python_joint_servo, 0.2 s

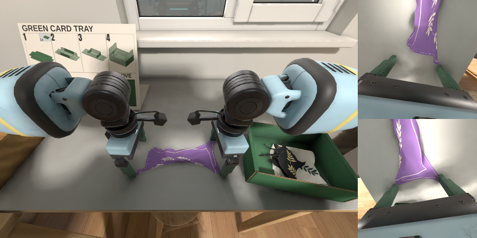R joints 132 35 -93 118 94 -87 -11, 445 -117 793, 0 2 -100, 100 6 0, 105. L joints 130 37 -90 119 93 -88 -11, 442 121 792, 0 -3 -100, -100 6 0, 105. Torso joints 247. Base. Head 0 46. Camera 239 -1 1148, 70 0 -71, 0 -100 0
right.servo_j([2.301, 0.618, -1.621, 2.062, 1.640, -1.523, -0.190])
right.gripper.move(0.105)
left.servo_j([2.261, 0.644, -1.578, 2.080, 1.627, -1.541, -0.200])
left.gripper.move(0.105)
torso.move(0.247)
base.move(0.000, 0.000, 0.000)
head.move(-0.001, 0.799)

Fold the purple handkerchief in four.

right.servo_j([2.283, 0.614, -1.648, 2.054, 1.615, -1.525, -0.203])
right.gripper.move(0.108)
left.servo_j([2.243, 0.652, -1.605, 2.072, 1.601, -1.546, -0.205])
left.gripper.move(0.106)
torso.move(0.246)
